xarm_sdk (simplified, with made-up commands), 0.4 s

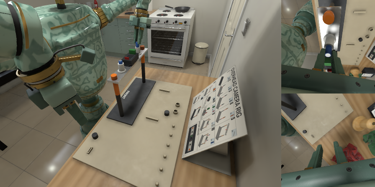R 434 -406 373, 7 12 -99, 90 -44 1, 30. L 343 158 346, -9 -31 -95, 97 -25 -1, 17. Base. Camera 677 -558 632, -33 69 -64, 92 38 -5
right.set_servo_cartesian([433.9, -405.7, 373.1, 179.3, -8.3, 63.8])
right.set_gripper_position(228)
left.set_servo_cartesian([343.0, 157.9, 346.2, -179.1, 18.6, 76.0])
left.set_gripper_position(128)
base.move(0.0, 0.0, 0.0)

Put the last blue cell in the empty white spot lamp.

right.set_servo_cartesian([434.1, -405.9, 373.0, 179.3, -8.3, 63.8])
left.set_servo_cartesian([343.0, 157.6, 336.1, -179.2, 18.6, 76.0])
left.set_gripper_position(61)
base.move(-0.1, -0.1, 0.0)
